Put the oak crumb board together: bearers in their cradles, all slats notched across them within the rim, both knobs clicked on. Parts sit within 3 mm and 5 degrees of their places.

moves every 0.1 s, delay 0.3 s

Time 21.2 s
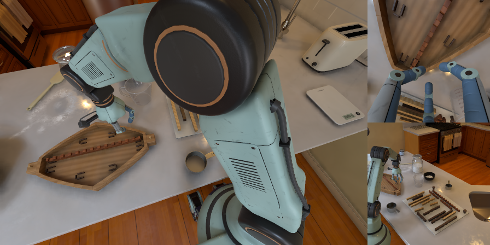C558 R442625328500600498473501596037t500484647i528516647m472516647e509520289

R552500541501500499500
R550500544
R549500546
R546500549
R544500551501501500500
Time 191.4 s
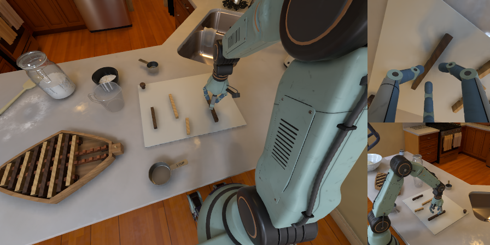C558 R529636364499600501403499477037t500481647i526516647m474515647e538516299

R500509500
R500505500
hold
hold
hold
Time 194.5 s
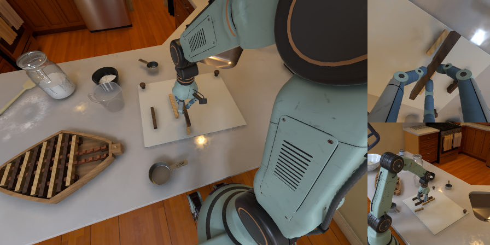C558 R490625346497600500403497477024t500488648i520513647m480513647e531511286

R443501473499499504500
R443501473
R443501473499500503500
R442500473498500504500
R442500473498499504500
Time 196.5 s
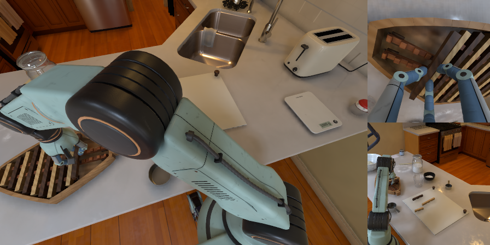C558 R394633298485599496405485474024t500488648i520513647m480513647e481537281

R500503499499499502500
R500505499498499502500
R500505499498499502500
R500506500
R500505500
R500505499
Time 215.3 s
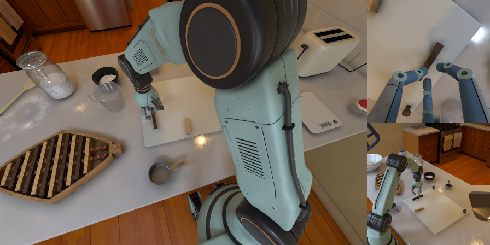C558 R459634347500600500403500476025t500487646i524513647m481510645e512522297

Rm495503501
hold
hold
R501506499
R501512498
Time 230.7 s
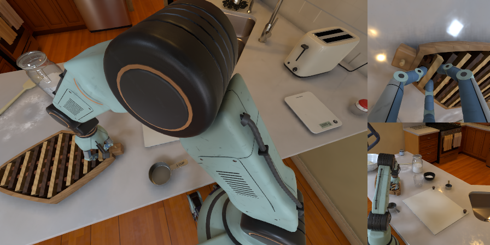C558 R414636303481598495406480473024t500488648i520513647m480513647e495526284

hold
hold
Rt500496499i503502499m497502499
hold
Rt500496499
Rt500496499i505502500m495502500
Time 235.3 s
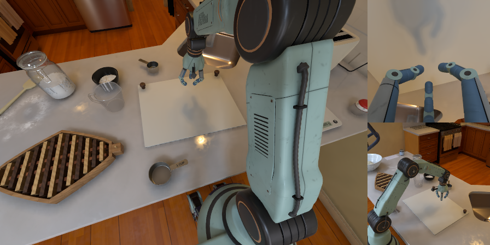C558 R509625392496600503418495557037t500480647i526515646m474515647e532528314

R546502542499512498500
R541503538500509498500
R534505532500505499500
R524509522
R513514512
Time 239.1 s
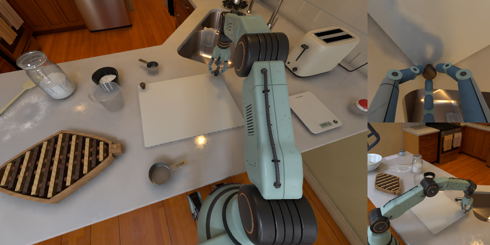C558 R542640424499600501437499577027t500481647i520511648m481511648e544558339

Rt500501499i490495497m511495496
Rt500502499m513494495
Rt500504498m514495494
Rt500506498m515496494
Rt500507497m515498494
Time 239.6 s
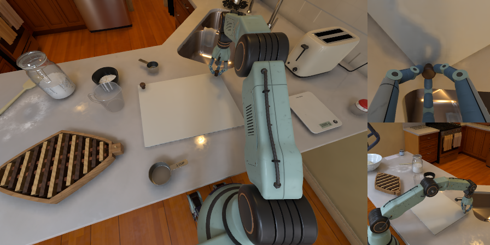C558 R542640424499600501437499577023t500479647i518508648m484508648e544558339

R500499500
R500489500
R499477498
R493470487500497500500
R485470473500493500500
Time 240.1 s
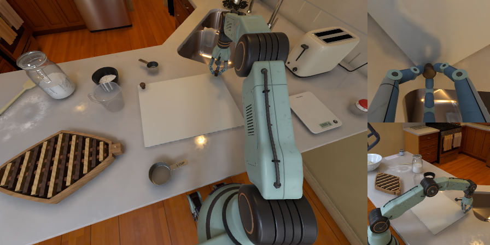C558 R542638424499600501437499577023t500481646i520508649m486511648e544557338

R477477458499483500500
R472487448499473500500
R469494443499468500500
R468497441499466500500
R468499442499465500500
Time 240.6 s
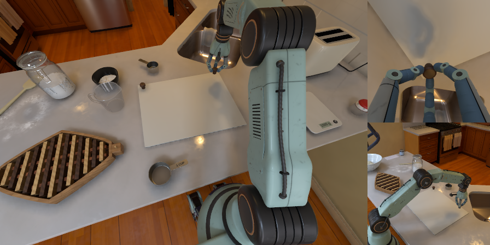C558 R533626408499600501420499559023t500481646i520508649m486511648e540536324

R469499442498465500500
R468500441498465500500
R468500441499465500500
R469500442499466500500
R468500443498466500500
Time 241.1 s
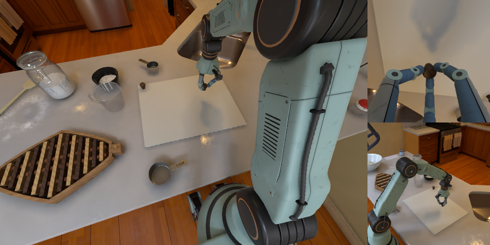C558 R514625372499600500400499492023t500481646i520508649m486511648e534518302

R469500444498466500500
R470500446499468500500
R473500452499476500500
R477500460499484500500
R483500470498491501500
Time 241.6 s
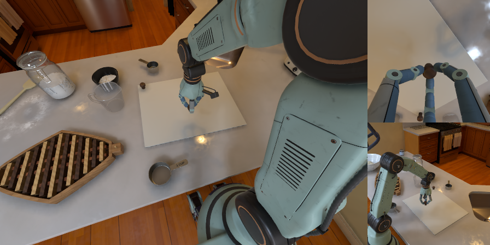C558 R500625344500600500420500439023t500481646i520508649m486511648e534510283

R488500479498496501500
R493500489
hold
hold
hold
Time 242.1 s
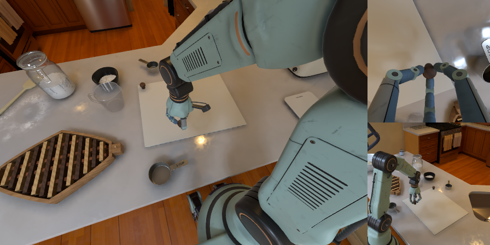C558 R492625329500600499432499427023t500481646i520508649m486511648e535508277

hold
hold
B500502500
B500506500
B500511500
B500515500
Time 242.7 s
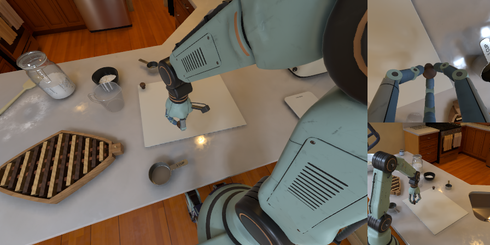C558 R491625329500600498431498427023t500481646i520508649m486511648e535508277

B500519500
B500523500
B499526500
B499529501
B500532501
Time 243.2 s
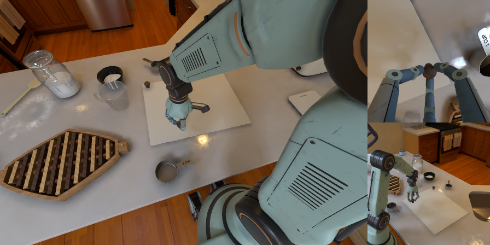C558 R491625329500600498431498427023t500481646i520508649m486511648e534508277

B500534500
B500536500
B499537500
B499538500
B499537500
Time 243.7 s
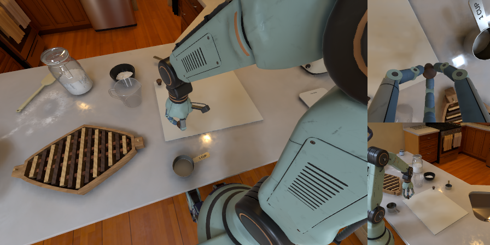C558 R491625329500600498431499427023t500481646i520508649m486511648e535508277

B500537501
B500536501
B500535500
B499533500
B499530500
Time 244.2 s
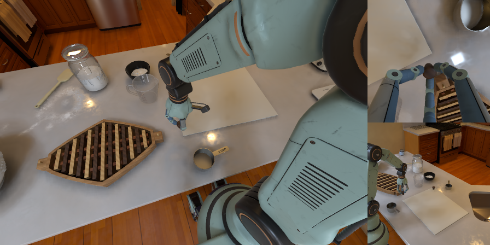C558 R492625329500600498431499427023t500481646i520508649m486511648e535508277

B500528500
B500525500
B500521501
B500517501
B500513500
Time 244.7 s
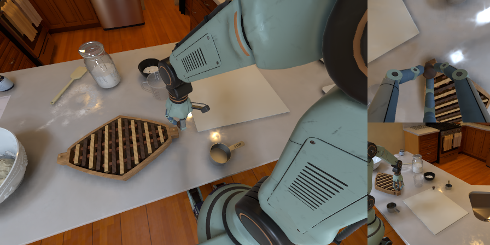C558 R492625329500600498431499427023t500481646i520508649m486511648e535508277

B500509500
hold
hold
hold
hold
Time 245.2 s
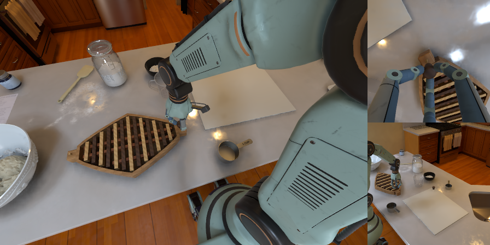C558 R492625329500600498431499427023t500481646i520508649m486511648e535508277

hold
hold
hold
hold
R501501501499500500500
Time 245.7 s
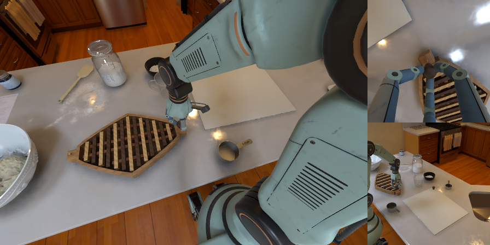C558 R492625329500600498431499427023t500481646i520508649m486511648e535508277

R502502502498500500500
R503503504497500500500
R503504504497500500500
R502505503498500500500
R501505502499500500500
R501505501499500500500
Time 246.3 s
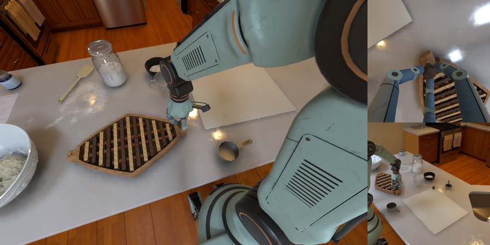C558 R492626330500600495431496427023t500481646i520508649m486511648e534508279

R501505500
R500504500
R500504500
R500504500
R500505500
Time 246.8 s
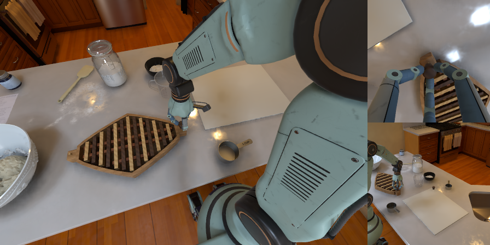C558 R493629330500600493431495428023t500481646i520508649m486511648e532509281

R500504500
hold
hold
Rt500496500i499500500m497502500
Rt500493500i499500500m494504500
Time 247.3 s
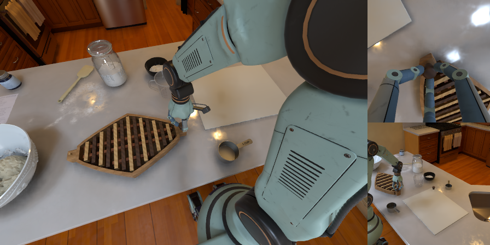C558 R493631330500600493431495428023t500481646i520508649m486511648e532510282

Rt500490500m494503499
Rt500495500m494504500
Rt500501500m498501500
Rt500504500i500499500m500500501
Rt500504500i500499499
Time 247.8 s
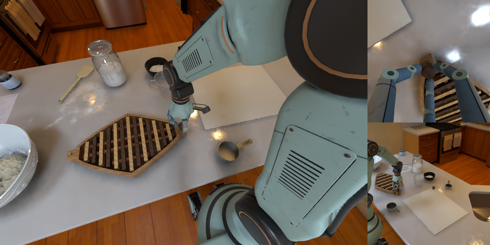C558 R493631330500600493431495428032t500472646i520508649m481514647e532510282

Rm502499500
hold
Ri500500501
hold
hold
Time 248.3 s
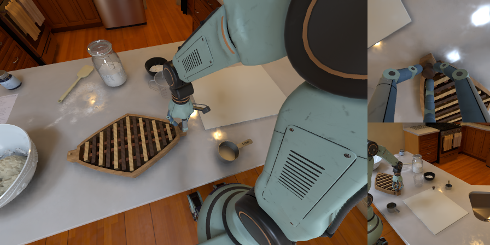C558 R493631330500600493431495428029t500477646i520507649m481514648e532510282

R500497499502500500500
R500493499504500500500
R500491498504500500500i500501499
R500491498504500500500t500499500i501503498m498499499
R500495499503500500500i502504498
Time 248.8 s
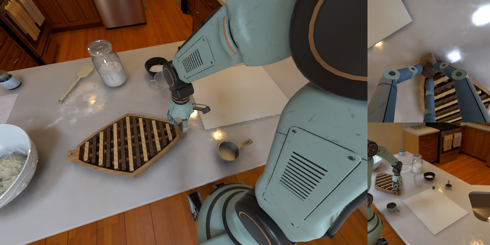C558 R493629330500600496431497427029t500477646i520508650m482514648e533509280

hold
Ri501502499m498499500
hold
Rt500508501i492497499m506496501
Rt500507502i494498501m506496501
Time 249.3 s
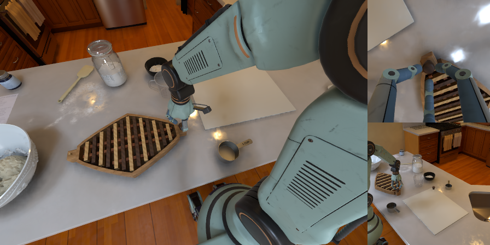C558 R493627330500600500431500427032t500476646i522511647m480513647e535508277

Rt500507502i494497501
Rt500509499i494497500m507496499
Ri492496499m507496499
hold
Rt500502500
hold
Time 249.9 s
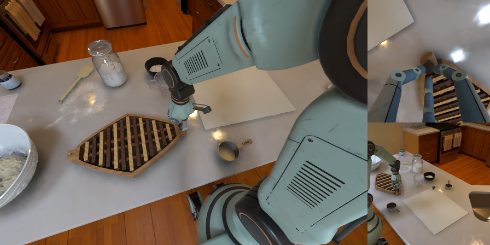C558 R493627330500600500431500427014t500487647i514508648m487508648e534508277

hold
hold
R500502500
R500505500
R501507500
R501507500
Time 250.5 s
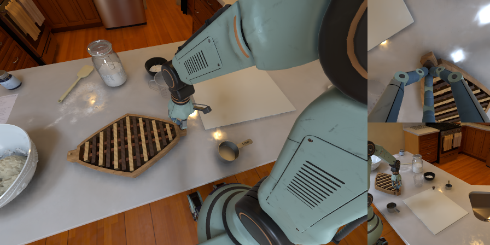C558 R493627330500600500431500427004t500490647i508505647m491505647e534508278

R501508500i500499500
R501510500500500499500t500500499m501499499
R500510500i501498500
R500508500t500499500m502498499
R501501501
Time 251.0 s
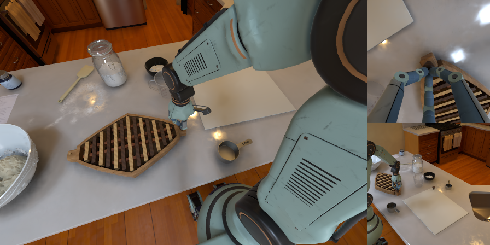C558 R493629330500600500431500427004t500490647i508506646m491506647e534508279

R501494501t500500501m503498500
R501492500
Rm499501501
hold
hold
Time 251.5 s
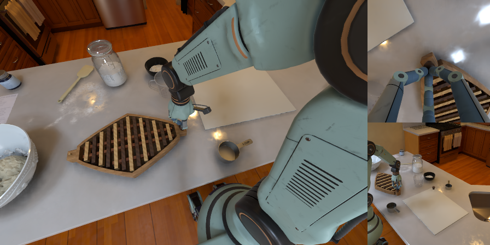C558 R493627330500600500431500427003t500490647i509504647m493504646e534508277

R504496508500501500500t500495500i504504500m495503500
R510493516500504500500t500483500i514510500m485509500
R515495526500512500500t500482500i516510500m484509500
R519499532500522500500
R520500534500529500500
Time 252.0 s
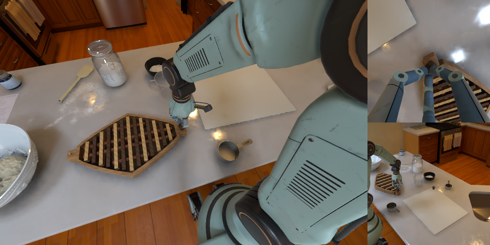C558 R495625333500600500429500429013t500484647i513507646m488507647e535508278

R519500532501533500500
R518500531501535500500
R517500531501535500500
R516500532500535499500
R514500533500535499500
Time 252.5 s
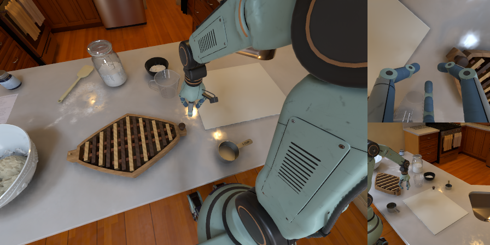C558 R505625351499600500403499476041t500471647i525514647m475514647e534511286

R512500534501535500500
R511500534501535500500
R508500535501535500500
R505500535501534500500
R503500535501535500500
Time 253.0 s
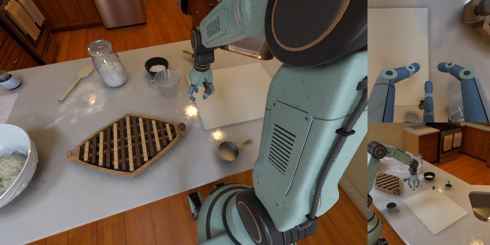C558 R513625369500600500409500541042t500471647i525514647m475514647e534516298

R501500536501535500500
R499500536501535500500
R497500536501535500500
R495500536501535500500
R493501535501535500500
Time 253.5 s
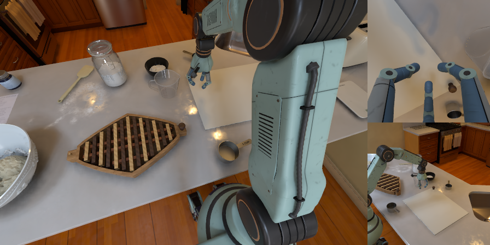C558 R514625388500600500453500588042t500471647i525514647m475514647e532525311

R493501535501535500500
R493502536501533500500
R492503538501528500500
R492506537501521501500
R495511527501512501500
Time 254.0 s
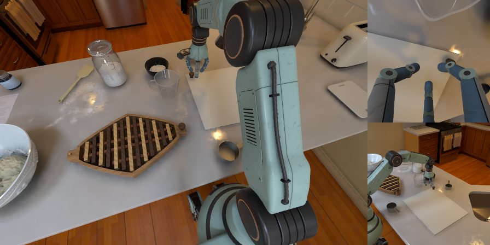C558 R510625408500600500517500599042t500471647i525514647m475514647e530540326

R498514514501504500500
R499510505
R499504501500500500500
hold
hold
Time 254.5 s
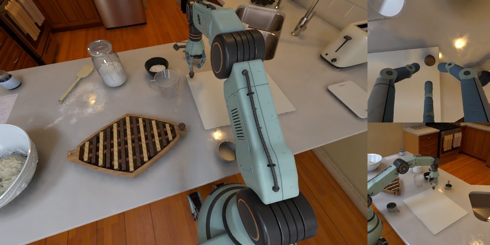C558 R507630420500600500537500593042t500471647i525514647m475514647e528556335

R498504500
R495508500
R495512501
R497514501
R498515500
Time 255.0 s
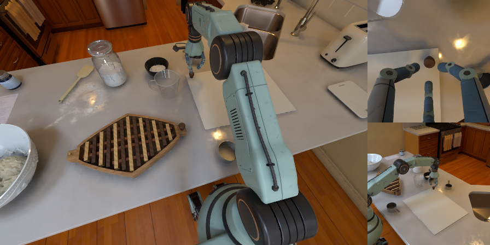C558 R506632420500600500537500593042t500471647i525514647m475514647e527557336

R499513500
R500510500
R500508500
hold
hold
